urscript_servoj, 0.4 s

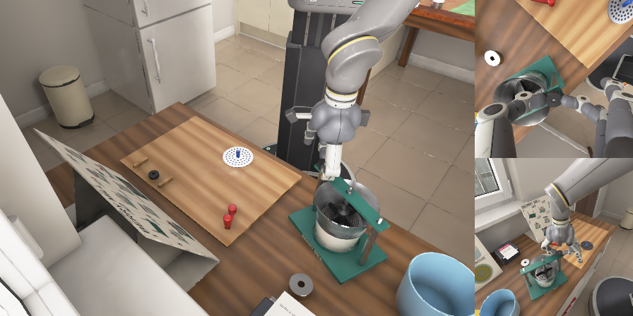R joints -45 65 -53 103 52 60 115, 599 47 920, 0 0 -100, -99 -13 0, 23, tips 0 -24 157, 30 95 176, 0 22 160, -30 95 176. Torso joints 903. Base. Camera 1193 -23 1461, -72 -16 -68, -22 98 -1
servoj([-0.7810, 1.1344, -0.9269, 1.7942, 0.9082, 1.0458, 2.0009])
rq_move(216)
set_thumb([0.000, -0.024, 0.157])
set_index([0.030, 0.095, 0.176])
set_middle([0.000, 0.022, 0.160])
set_ring([-0.030, 0.095, 0.176])
set_torso([0.903])
set_base([0.000, 0.000, 0.0000])

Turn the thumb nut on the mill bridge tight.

servoj([-0.8013, 1.1585, -0.9580, 1.7915, 0.9269, 1.0781, 2.1518])
rq_move(241)
set_thumb([0.000, -0.013, 0.152])
set_index([0.030, 0.096, 0.176])
set_middle([0.000, 0.000, 0.149])
